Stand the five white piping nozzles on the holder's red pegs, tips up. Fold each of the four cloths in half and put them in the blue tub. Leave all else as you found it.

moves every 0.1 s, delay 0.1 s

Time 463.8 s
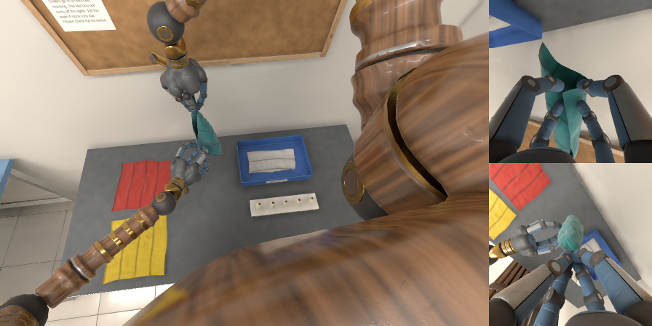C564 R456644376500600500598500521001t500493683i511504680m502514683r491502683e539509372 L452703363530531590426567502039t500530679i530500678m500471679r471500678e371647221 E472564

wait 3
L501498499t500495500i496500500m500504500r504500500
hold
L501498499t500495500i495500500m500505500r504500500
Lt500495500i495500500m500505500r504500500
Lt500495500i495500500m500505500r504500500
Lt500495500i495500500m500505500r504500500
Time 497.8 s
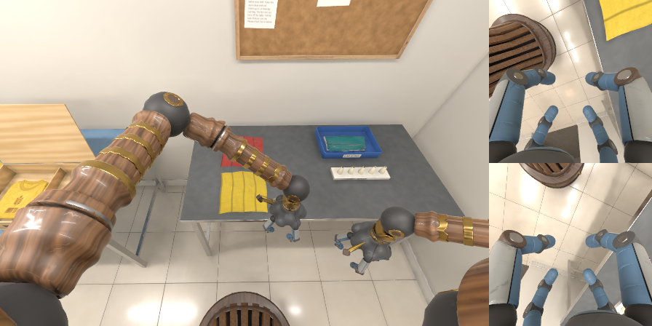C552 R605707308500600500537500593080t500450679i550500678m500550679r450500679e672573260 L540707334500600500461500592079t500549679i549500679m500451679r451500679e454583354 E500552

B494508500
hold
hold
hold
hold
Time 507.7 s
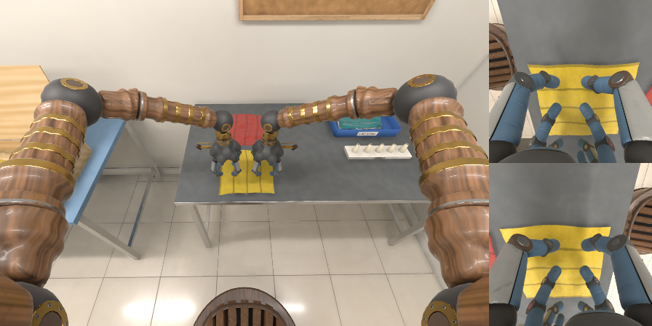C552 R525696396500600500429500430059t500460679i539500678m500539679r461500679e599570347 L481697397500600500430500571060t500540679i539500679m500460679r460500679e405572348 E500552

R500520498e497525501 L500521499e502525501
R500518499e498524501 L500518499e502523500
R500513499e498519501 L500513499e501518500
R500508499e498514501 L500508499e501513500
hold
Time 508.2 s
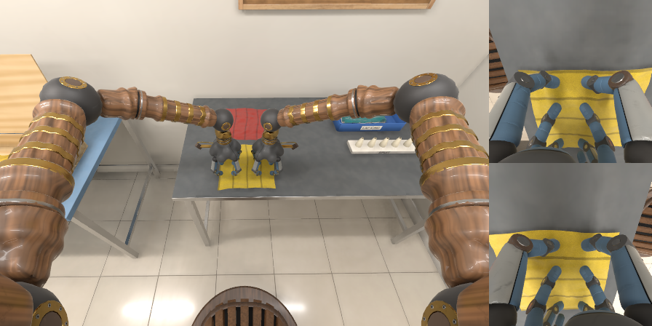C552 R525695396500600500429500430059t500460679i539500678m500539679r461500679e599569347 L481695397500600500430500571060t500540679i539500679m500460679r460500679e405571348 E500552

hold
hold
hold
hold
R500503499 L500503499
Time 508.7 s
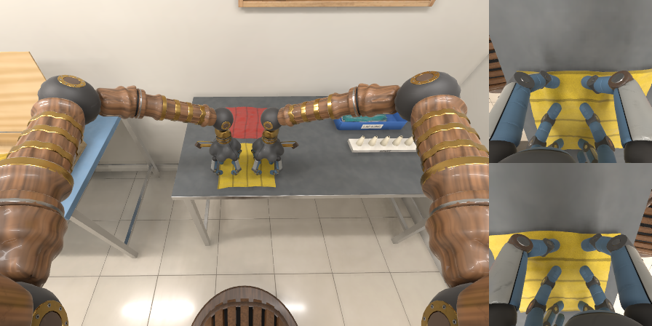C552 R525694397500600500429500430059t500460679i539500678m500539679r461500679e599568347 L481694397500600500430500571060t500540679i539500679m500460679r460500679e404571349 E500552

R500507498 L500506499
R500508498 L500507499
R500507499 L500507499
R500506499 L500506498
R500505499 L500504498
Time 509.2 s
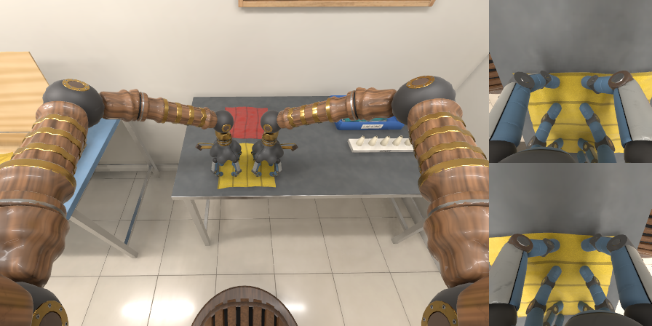C552 R525698397499600500429500430059t500460679i539500678m500539679r461500679e599570347 L481698397500600500430500571060t500540679i539500679m500460679r460500679e405573348 E500552

R500503499 L499502499
R500503499 L499502499
hold
Ri500500501 L500502499
Rt500499500m500501500
hold
Ri501500501 Lm501500500r500501500
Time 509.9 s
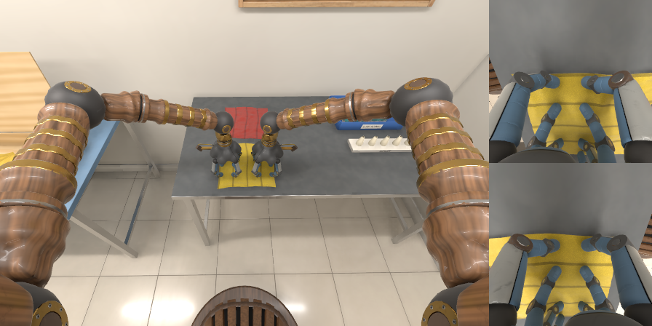C552 R525699397500600500429500430059t500461679i539500678m500540679r461500679e598572348 L481699397500600500430500571060t500540679i540500679m500460679r460500679e405574349 E500552

R500503497 L500502498
R500503496 L499502496
R500503493 L499502493
R500503490m500501501 L499502490
R500503487e500501500 L499502487i501499501e500500500
R500503483i504503502 L499502484r502498500
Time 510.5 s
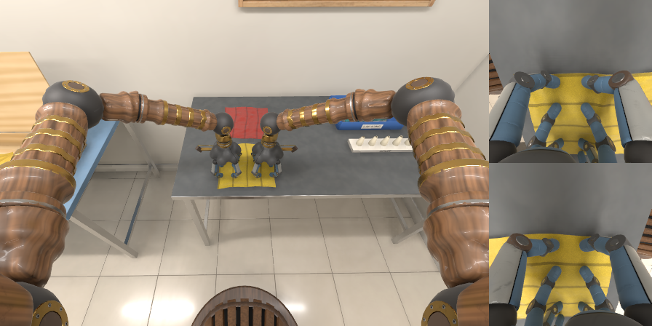C552 R525699395500600501429501430060t500459679i537498678m499539678r461500679e599571347 L481699395500600501430500571060t500541679i539501678m500461679r458502679e404573348 E500552

R500503481i505503502 L500502482i502499501r504496500
R500503481i506504502m501502501 L500502481
R500503481t500501500i507504502 L500502481i503499501m500499500r505495499
R500503480i508504503m501503501 L500502481
R500503480t500502500e502501499 L500502481i504499501r504495499e500501500
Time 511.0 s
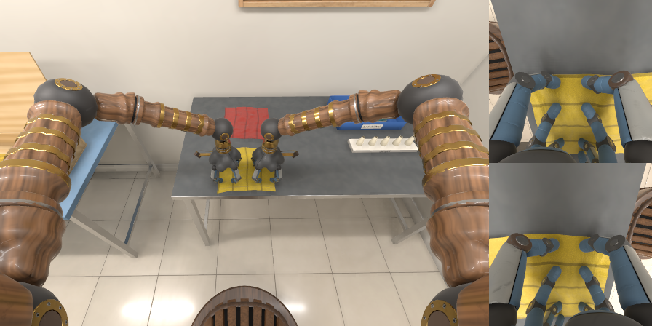C552 R525699388500600501429501430060t500459679i537499678m499539679r461500679e601569346 L481699388500600501430500571060t500540679i538501679m500461679r459502679e402572348 E500552

R500503480i508503503m502503501e501501500 L500502481i504498501r503497499e498500499
R500503481i508504503e501502499 L500502482i505498501e499501500
R500503482t500502500i509504503 L500502484
R500503485i509504503 L500502486i505498502
R500503488t500502500i510504503 L500502488t500499500i505497502m500500501
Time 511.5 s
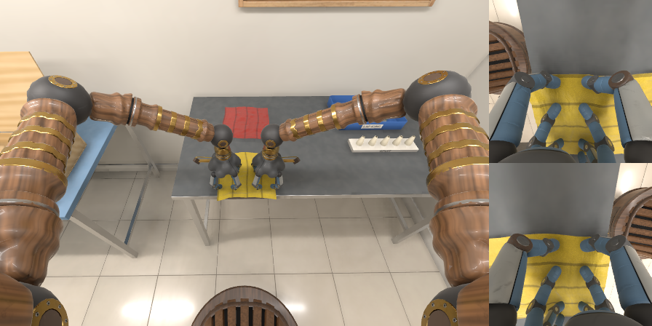C552 R525698380500600501429501430060t500460679i538499678m500540679r461500679e603567346 L481699380500600501430499571061t500540679i539501678m500460678r462498678e400570347 E500552

R500503490 L500502491r500500501
R500503492i510504503 L500502493
R500503494 Li506497502r499501501
Ri510504503 Lm501498501
hold
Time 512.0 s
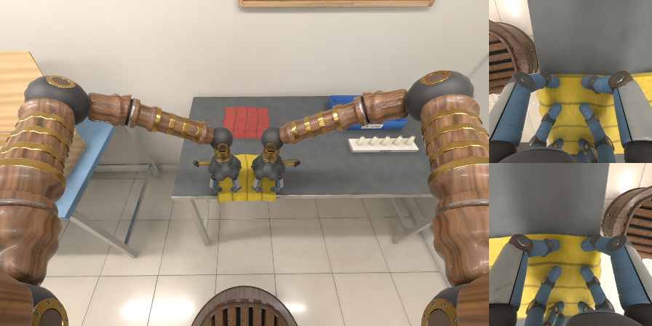C552 R525698377500600501429501430060t500461679i539500679m500540679r461500679e604567346 L481699377500600501430500571059t500539679i539500679m500461679r461499679e399570347 E500552

hold
Rt500501499m500502500 Lm501498500r499500500
Ri510504503
Lm501497500
R500503496i511504503m500501500
Lm500498501
Rt500499500 Lt500501500r499500501
R500502497 L499501497m500499501
R500498497i512504503 L499497498i506498502
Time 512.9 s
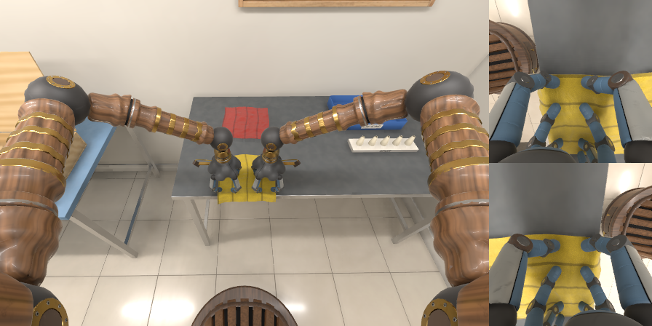C552 R525698377500600501429500430060t500461678i539500678m500541679r461500679e604567346 L481699377500600500430500571060t500540679i539500679m500460679r461500679e399570347 E500552

R500494497i512504503m500499500 L500493498
R500489498i505501502 L500488498m500501500
R500487497t500495500i501498499m500504500r495500500 L500486498501500500500t500503499i502501499m500497499r496500499
R500490495t500489500i502497498m500510500r489500500 L500489497t500509500i505502499m500492500r491500500e502493501
R500493494502500500500t500485500i507497498m500515500r484500500 L500493495502500500500t500514500i510502499m500486500r486500500
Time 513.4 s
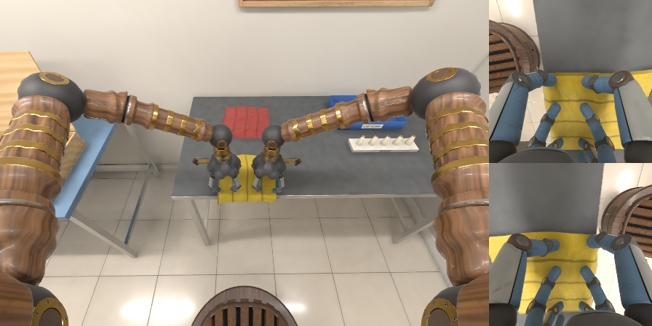C552 R525695376500600500429500430062t500459678i549503681m500541679r460500679e605564345 L481694376500600501430500571063t500541679i545498680m500459679r459500679e398567346 E500552

R500496493504500500500t500485500i511498499m500516500r484500500 L500497493504500500500t500516500i514501499m500484500r484500500
R501499489505499500500e500494500 L499499489506500500500t500511500
R501499485507499500500 L499499485508501500500
R500499483510499500500 L499499483510501500500
R501499481512499500500 L499499481512501500500
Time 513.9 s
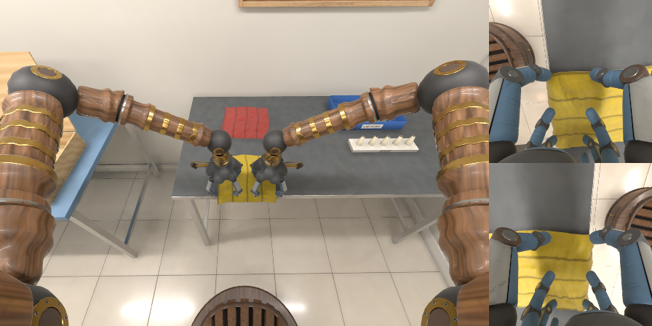C552 R525693372499600508429505429099t500441679i559500679m500559679r441500679e607560344 L480693372500600510430493571099t500559679i559500679m500441679r441500679e396564346 E500552

R501500480513499500500 L499500480513502500500
R501500480514499500500e502507500 L498500480514502500500e497508499
R501501481515498500500 L498500481514501500500
R500500482515498500500 L499500482514501499500
R500500484514498501500 L500501483514502499500
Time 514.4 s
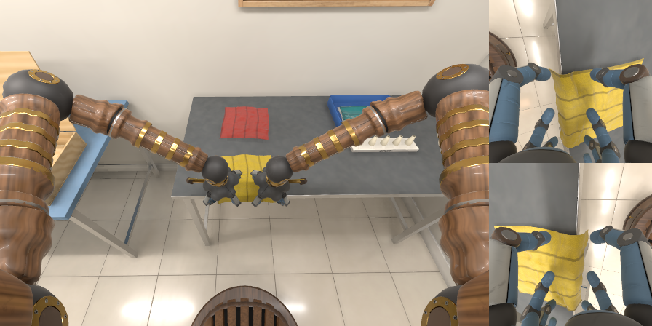C552 R525692363499594533431523431100t500441678i560500679m500560679r440500679e609563343 L480692363501594534432476569100t500560679i560500679m500440679r441500679e394566345 E500552

R501500487513499501500 L500501486514502500500
R502502488513499500500 L500502488513501500500
R501503490513498500500 L500503489512501499500
R501505491512498501500 L500505490512502499500
R501507491511499501500 L500507490512502500500
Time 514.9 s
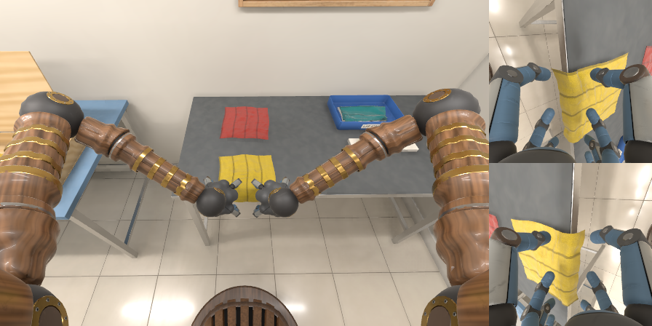C552 R526693357496583555433539437100t500441678i560500679m500560679r440500679e611576342 L479692357504583555433461563100t500560679i560500679m500440679r441500679e393578344 E500552

R501509491512499501500 L500508490512502500500
R501510492512498500500e497531494 L500510491512502499500
R501511493512498500500e504536488 L500512493511501499500
R501512494511499501500e507538484 L500512494511501499500
R501512495511499501500e506536484 L500512495510501499500
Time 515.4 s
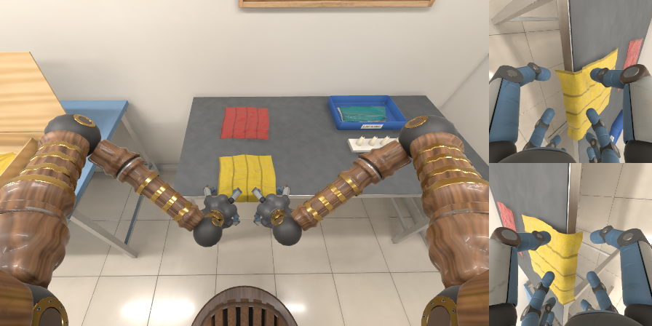C552 R526698354493570571434551444100t500441678i560500679m500560679r440500679e611593338 L480697354507569572435449556100t500560679i560500679m500440679r441500679e397593342 E500552

R500511496510499501500e512537478 L500511497509501499500e494532485
R500511498508500501500e520541468 L499511498508500499500e481540474
R500511499507500501500e524542462 L499511499507500499500e477541469
R500510500507500501500e522538460 L499510500507500499500e479536469
R500509501506500501500e518533462 L499509501506500499500e482530471
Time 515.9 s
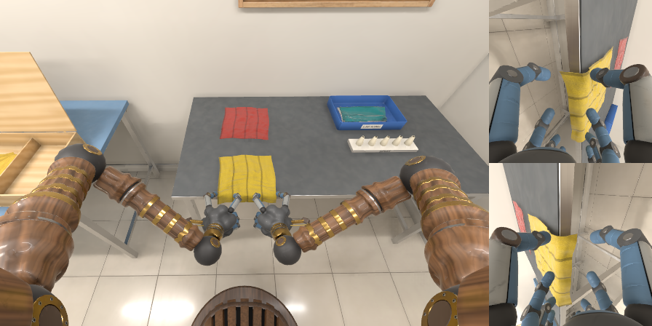C552 R526704353492557582434558453100t500441678i560500679m500560679r440500679e619614324 L480703353509557582434442548100t500560679i560500679m500440679r441500679e392611333 E500552

R500508501504500501500e514526467 L500507501504500499500e486524476
R500506501503500500500e510519475 L500506501503500500500e490517482
Re507511483 Le494510488
R500500500 L499501500
hold
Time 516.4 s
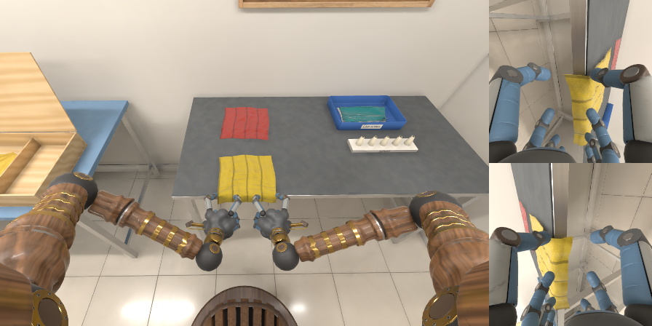C552 R526707354492551585433561457100t500441678i560500679m500560679r440500679e625628308 L480707354509551586434439543100t500560679i560500679m500440679r441500679e386623321 E500552

R500500499
hold
hold
R500500501 L500500501
R500500503501501501500 L500500503501499499500
R501499506 L500499506
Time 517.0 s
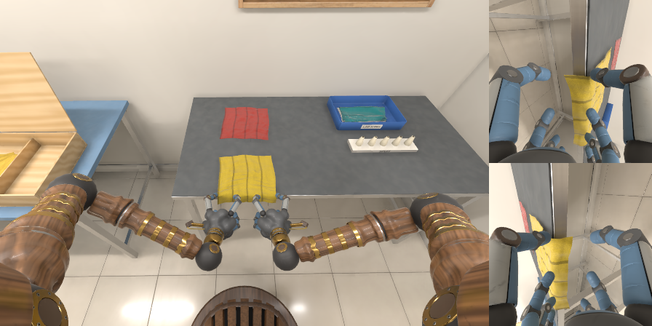C552 R526708355492551585433561457100t500441678i560500679m500560679r440500679e625628308 L480707355509551586434439543100t500560679i560500679m500440679r441500679e385623321 E500552

R501499509500502500500 L500499509500498500500
R500499512500503500500 L500499512500497500500
R500500513501503500500 L500500513501497500500
R500499514501503500500 L499500514501497500500
R501499514500503500500 L500500514500497500500
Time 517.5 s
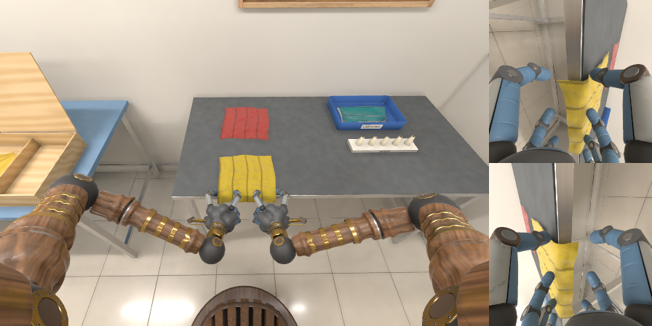C552 R527708360495550586431561461100t500441678i560500679m500560679r440500679e624629308 L480707361506550587432439540100t500560679i560500679m500440679r441500679e386624321 E500552

R500499513500503500500 L500499513500497500500
R500499511501503500500 L500499511500497500500
R500499508 L500499507
R500499504500501500500i499500500m500499500 L500499504501499500500m500501500r501500500
R500497500t500506499i490500498m500491498r509500498 L499497501t500494499i491500499m500510498r510500498
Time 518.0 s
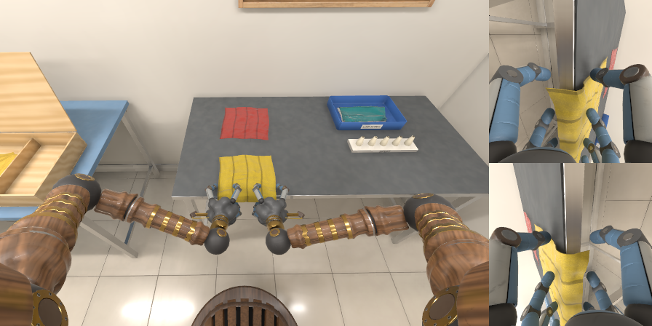C552 R527708367499550587429561465100t500441678i560500679m500560679r440500679e622630309 L479707367501550587430439536100t500560679i560500679m500440679r441500679e388624321 E500552

R500496498t500503500i496500500m500497500r503500500 L500496499t500497500i497500500m500504500r504500500
R500495498t500500501r501500500 L500495498m500502500r502500500
R500496498t500505499i492500498m500492499r507500499 L500496498t500493499i491500499m500509499r508500499
R500497498t500503500i497500500m500497500r502500501 L500497498t500497500i497500500m500502500r502500500
R500498498t500504500i496500500m500496500r503500501 L500498498t500497499i495500499m500505499r505500499
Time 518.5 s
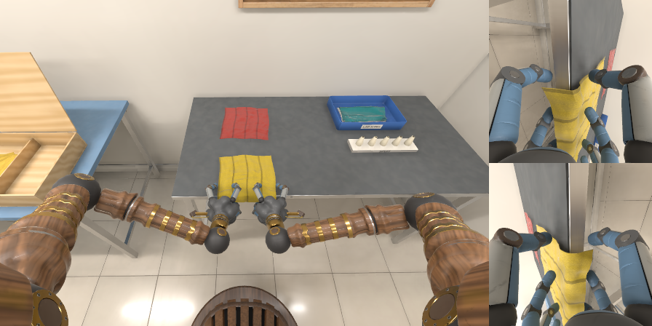C552 R527706367500550587429561465091t500444679i554500679m500555678r445500678e623629309 L479706367501549587429439536089t500555679i555500678m500447678r447500678e387624322 E500552

R500498497t500503501m500498501r502500501 L500498496t500501501i501500501m500499501r499500501
R500498495t500504501i496500501m500496501r505500501 L499498494t500497501i497500501m500503501r503500501
R501499493t500504500m500496500r505500500 L499499493i497500501
R501499493t500504499i495500499m500495499r506500499 L499499493t500495500i495500500m500505500r504500500
R500498494t500501500i499500500m500499500r501500500 L499498494t500494500i495500500r504500500
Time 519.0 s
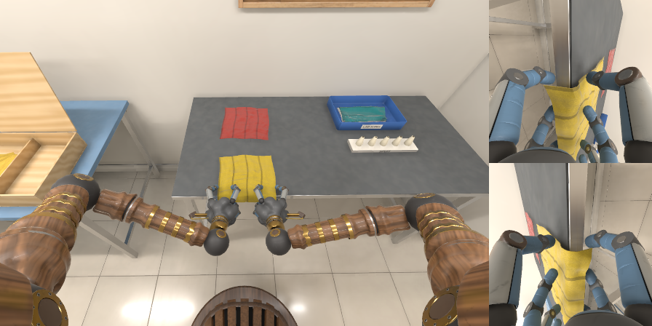C552 R528705366500550587429561465078t500451679i548500679m500549679r451500679e623629308 L479705365501549587429439536079t500550679i549500679m500452679r451500679e387624321 E500552

R500498494t500504500i495500500m500496500r505500500 L499498495t500493498i491500497m500509497r509500497
R501498495m500496500 L499498496t500499500i499500500m500501500r501500500
R501497496t500505500i495500500r505500500 L499497495t500496500i496500500m500504500r504500500
R501496496t500504500i496500500m500496500r504500500 L499496495
R501496495t500504500i495500500m500496500r505500500 L499497496t500496501m500504501r503500501
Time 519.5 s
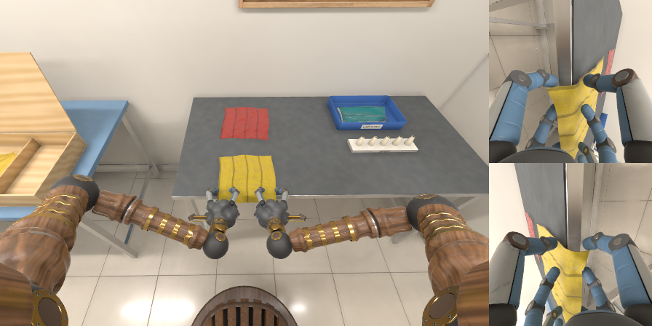C552 R528704363500550587429561465068t500456679i542500679m500544678r457500679e624629308 L479704363501549587430439536068t500544679i543500678m500457678r457500678e387624321 E500552

R501497495t500504500m500496500 L499497496t500496500i496500500m500504500r504500500
R501497496t500504500i495500500m500496500r505500500 L499497496t500495500i496500500m500504500r504500500
R501496496t500504500m500496500r504500500 L499497496t500495500m500505500r505500500
R501496496t500504500i495500500m500496500r505500500 L498496496t500495500i496500500m500505500r504500500
R502497496t500504500m500496500r504500500 L498496495t500496500i496500500m500505500r505500500
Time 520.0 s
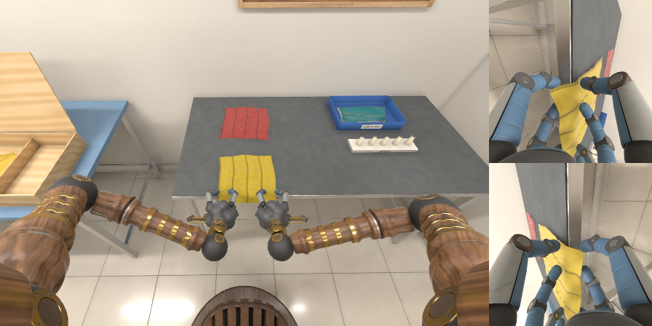C552 R528703361500550587429561465056t500462679i536500679m500538678r464500679e625629308 L478703361501549587429439536054t500536679i538500678m500463679r463500679e386624320 E500552

R502497497t500504500m500496500 L498497496
Rt500502499i495500498m500497499r505500498 Lt500496499i496500499m500505499r505500499
Rt500500501i499500500m499500500r501500500 L500499499t500492497i490500496m500511496r511500496
Rt500502500i497500499m500497499r503500499 Lt500501500i499500500m500499500r500500501
Rt500508497i489500496m500489496r511500496 Lt500503501r497500501
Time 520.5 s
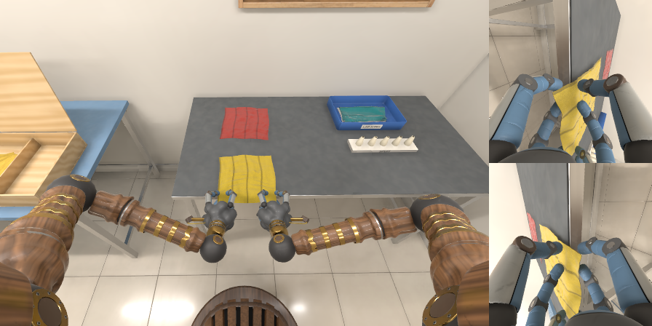C552 R529702360500550587429561465047t500467678i531500678m500533678r469500678e625628307 L477702360501549587429439536039t500529678i531500677m500471678r470500678e385624320 E500552

Rt500501500i501500501m500499501r499500501 Li504500503r495500502
hold
hold
hold
Rr499500500
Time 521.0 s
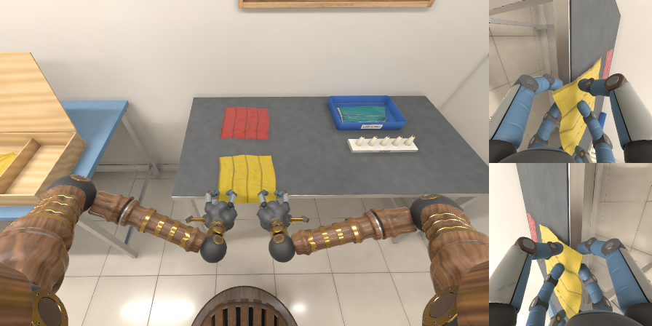C552 R529702360500550587429561465044t500468679i531500679m500532679r469500679e625628307 L478702360501549587429439536045t500532679i533500679m500468678r468500679e385624320 E500552

R500499498t500502500i498500500m500498500r502500500 Lt500498500i497500499m500501500r502500500
Rt500503499i494500498m500495498r506500498 L499499498t500498499i496500498m500502499r503500499
R501498498t500502500i498500500m500498500r502500500 L498498497t500493497i488500495m500510496r511500496
R502497497t500502499i497500499m500497499r503500499 L498497497t500497500i497500500m500503500r503500500
R502497497t500507497i490500495m500490496r510500495 L498497497t500498501i499500501r502500501
R502498498t500503500i497500500m500497500r503500500 L498498497t500499502i501500503m500500503r500500502
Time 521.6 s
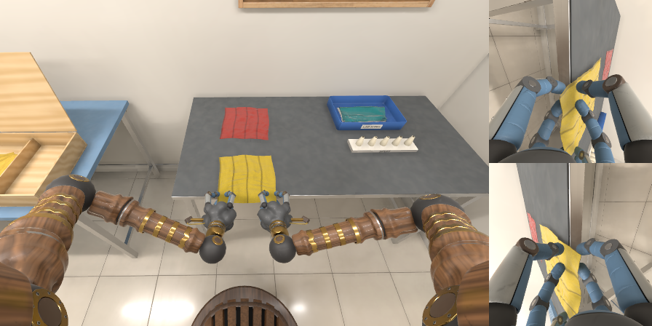C552 R530701359500550587429561465038t500471678i528500679m500529678r472500678e626628307 L477701359501549587429439536034t500527677i525500676m500474676r475500677e385623320 E500552

R501499498t500501500i498500499m500498499r502500499 L499498497t500497501i498500501m500502501r503500501
R501498498t500505498i492500497m500492497r508500497 L499498497t500496500i496500500m500504500
R502498497t500501501i500500502m500500502r500500502 L498498497t500498499i497500499m500503499r503500499
Rt500501502i501500503m500501503r499500503 L498498497t500492497i489500495m500512495r511500495
R501498498t500500502i501500503m500501503r498500503 L498498497t500496500i497500500m500503500r504500500
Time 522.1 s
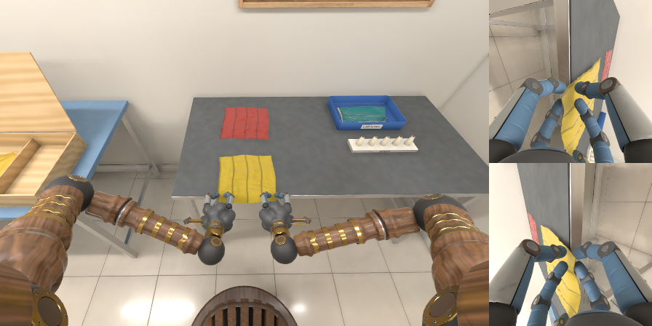C552 R530701359500550587429561465023t500477676i519500676m500520676r481500676e627627307 L476701358501549587429439536030t500524679i524500678m500475678r476500679e384623320 E500552

R501498498t500503501i497500501m500497501r503500501 L498499497i498500501m500502501r502500501
R502499498t500505500i495500500m500495500r505500500 L498499497t500499502i500500503m500500503r500500503
R502499498t500505500i495500500m500495500r505500500 L498499497t500497501i497500501m500503501r503500501
Rt500505500i496500500m500495500r504500500 L498499497t500496500i496500500m500505500
Rt500504498i494500497m500494497r506500497 Lt500496498i494500497m500506497r506500497
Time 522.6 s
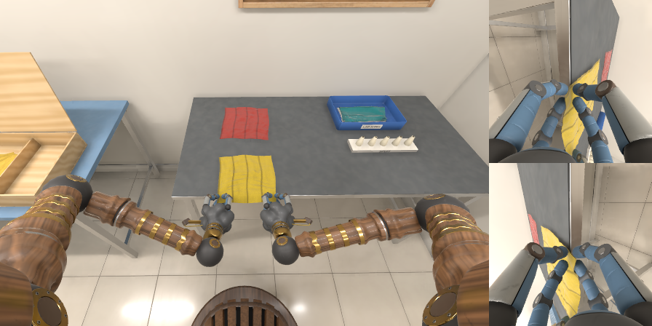C552 R531700358500550587429561465019t500481679i518500679m500519679r481500679e627627307 L475700357501549587429439536019t500518679i519500679m500480679r482500679e383623319 E500552

Rt500501500i498500500m500498500r502500500 Lt500491495i487500493m500513493r514500493
Rt500504498i493500497m500493497r507500497 Lt500498500i497500500m500503500r502500500
Rt500511494i484500491m500484491r516500491 Lt500499502i502500502r501500502
Rt500518489i475500483m500474483r525500483 Lt500498502i504501502m498495502r496499502
Rt500517489i474499482m499475483r524501483 Lt500496501
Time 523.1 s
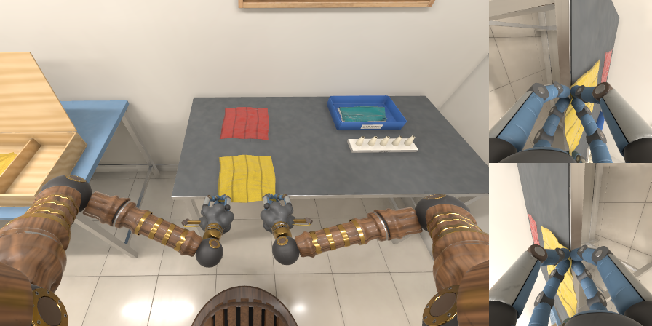C552 R531700358500550587429561465007t500486677i513501678m501512677r488499677e627627307 L475700357501549587429439536009t500514679i514499678m501486678r487500678e383623319 E500552

Rm498477484r523502484 Lt500494499
Lt500494499
Lt500494499
Lt500494500
Lt500494500
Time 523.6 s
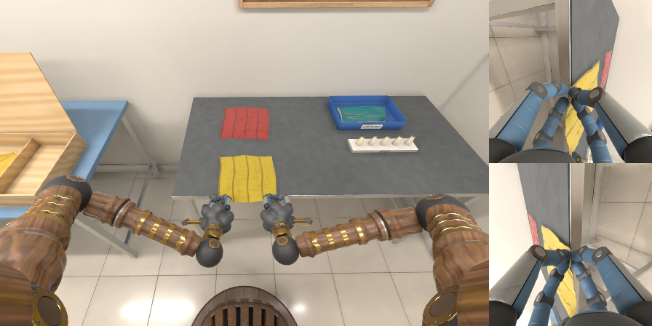C552 R531700358500550587429561465004t500487677i512501677m502510676r489497676e627627307 L475700357501549587429439536007t500508679i518500679m500482679r484499679e383623319 E500552

Lt500491496i488500494m500510495r511501494
Lt500485489i477500487m500522488r523501487
Lt500480484i469500480m500529481r531502480
Lm500527483
Lt500480486m501526483r528501481
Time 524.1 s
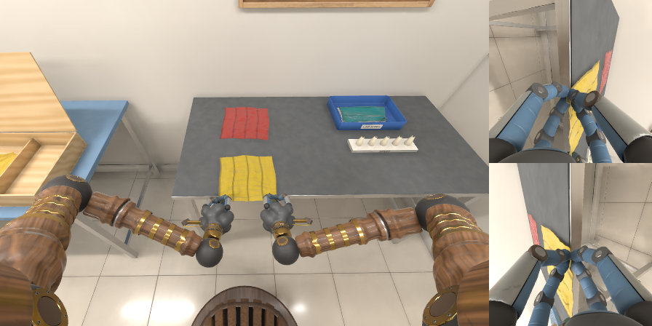C552 R531700358500550587429561465004t500487677i512501677m502510676r489497676e627627307 L475700357501549587429439536000t500504679i515498678m499486677r487499678e383623319 E500552

Lt500481487i473502483
hold
hold
R500497499 L500497500499500500500
R500494500499500500500 L500494501498500500500
R500490501498500500500 L500490502497500500500
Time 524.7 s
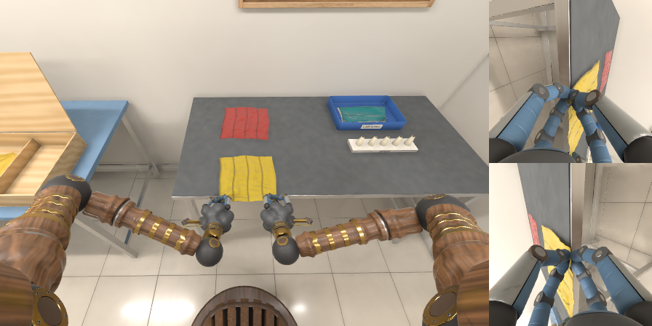C552 R531700358500550587429561465004t500487677i512501677m502510676r489497676e628627307 L475699357501550586430439536000t500504678i513499677m499486677r487499678e383622319 E500552

R500487503497500500500 L500487503497500500500
R500483504495500500500 L500484504496500500500
R499480504494500499500 L500481505494500500500
R499476505493500499500 L500476507493499500500
R499473508492501500500 L501473508492499500500
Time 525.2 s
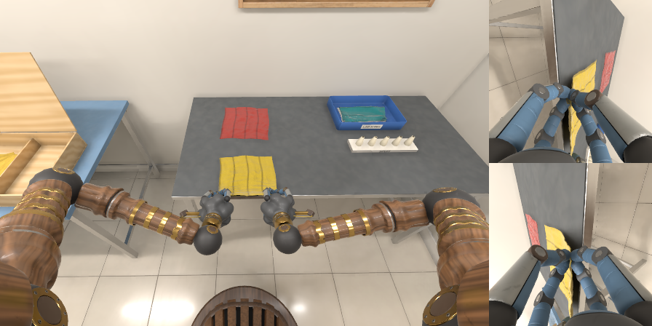C552 R531691360500557582429558459004t500487677i512501677m502510676r489497676e630622309 L475692359501558582429442541000t500504678i513499677m499486677r487499678e379617321 E500552

R499470509491501500500 L501469510491500500500
R499466510490500500500 L500467512489500500500
R499464511489500500500 L499465513489500500500
R500464513489500500500 L500463514489500500500
R500464513488500500500 L500463514488500500500
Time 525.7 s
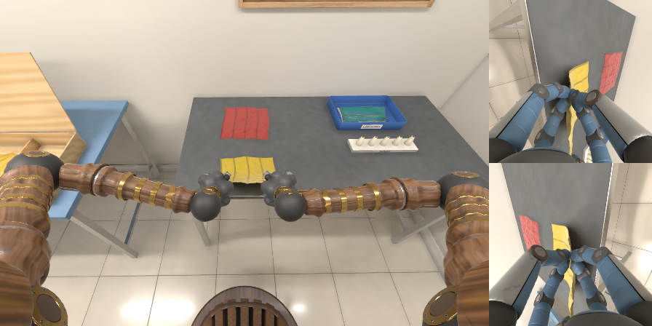C552 R531675365501572569429549450004t500487677i512501677m502510676r489497676e633612313 L475675365500572569429451551000t500504678i513499677m499486677r487499678e374604324 E500552

R500464513488500500500 L500464514488500500500
R500464513488500500500 L500464514488500500500
R500464514488500500500 L500464514488500500500
R500464513489500500500 L500464513488500500500
R500464512489500500500 L500464512489500500500e502471509
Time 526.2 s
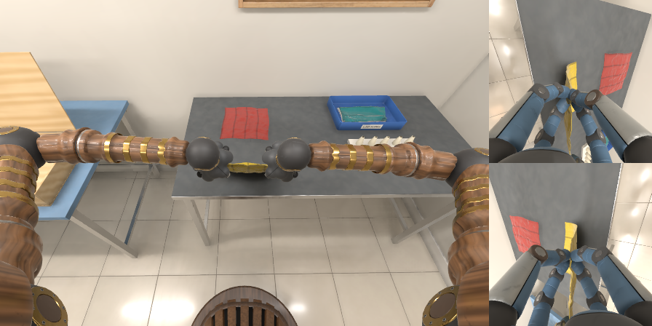C552 R531656372501586552429537440004t500487677i512501677m502510676r489497676e634598320 L475656373500586551430464561000t500504678i513499677m499487677r487499678e372588329 E500552

R500464511489500500500 L500463511489500500500
R500463511489500500500 L500463511489500500500
R500463511489500500500 L500463511489500500500
R500464511489500500500 L500464511489500500500
R500464510489500500500 L500464510489500500500
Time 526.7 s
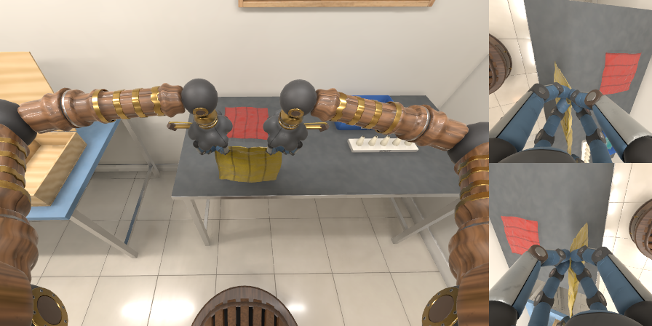C552 R531636378500595533429523433004t500487677i512501677m502510676r489497676e631585327 L475636379500595532430477567000t500504678i513499677m499487677r487499678e374574333 E500552

R500465509490500500500e489478512 L500465509490500500500e509480509
R500468508491500500500e491468511 L500469509491500500500e511481509
R500472507492500500500e493463509 L500472508492500500500e510486508
R500475506493500500500e492472508 L501475505493500500500e509489507
R500478505494500500500e492482507 L500479504494500500500e509490506
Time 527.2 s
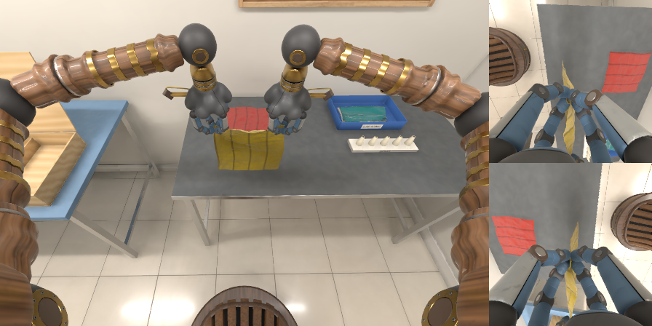C552 R531619382500599515429511430004t500487677i512501677m502510676r489497676e626569333 L475619383500599515430490570000t500504678i513499677m499487677r487500678e378564336 E500552

R500483503495501500500e493486506 L500483503495500500500
R500486503497500500500e495484504 L500486503496500500500e505498503
R500490502498500500500e497482502 L500489502e506495503
R500493500498500500500e497486501 L499494500499500500500e504498503
Re498494501 L499496499e503500502
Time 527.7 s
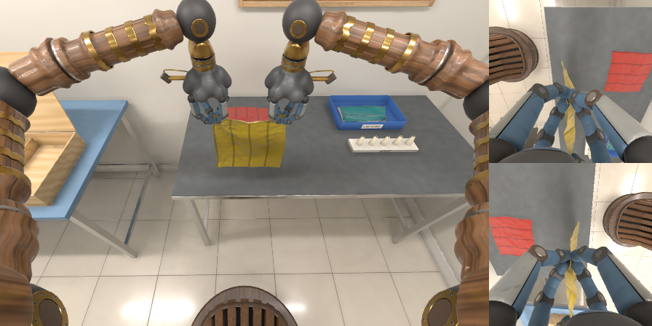C552 R531611384500600508429506430004t500487677i512501677m502510676r489497676e624559334 L475611385500600507430495571000t500504678i513499677m499487677r487500678e381559338 E500552

hold
R500500499
hold
hold
hold
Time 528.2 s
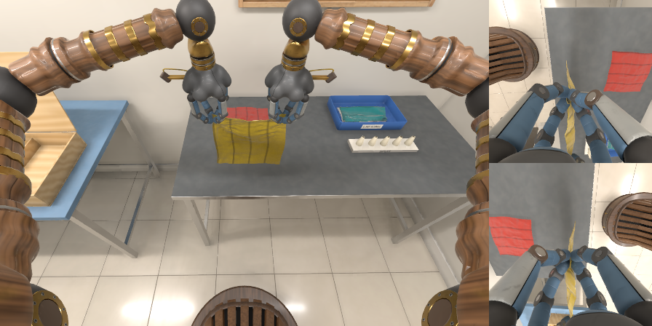C552 R531611384500600507429505430004t500487677i512501677m502510676r489497676e624557335 L475611385500600507430495571000t500504678i513499677m499487677r487500678e381559338 E500552

hold
hold
hold
hold
hold
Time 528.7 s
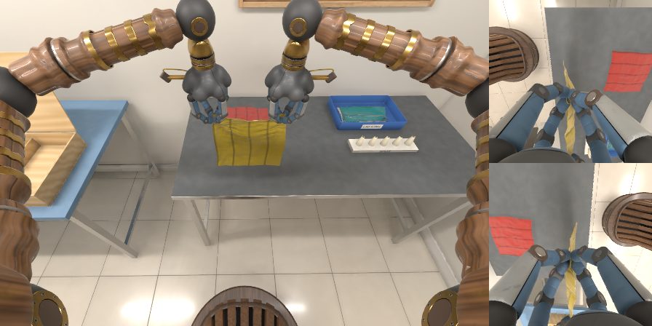C552 R531611384500600507429505430004t500487677i512501677m502510676r489497676e624557335 L475611385500600507430495571000t500504678i513499677m499487677r487500678e381559338 E500552

hold
hold
hold
hold
hold
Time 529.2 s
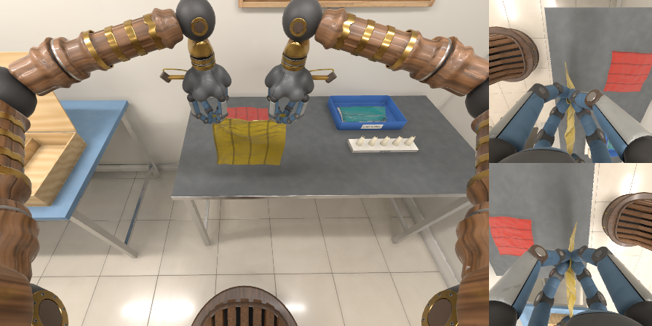C552 R531611384500600507429505430004t500487677i512501677m502510676r489497676e624557335 L475611385500600507430495571000t500504678i513499677m499487677r487500678e381559338 E500552

hold
hold
hold
hold
hold
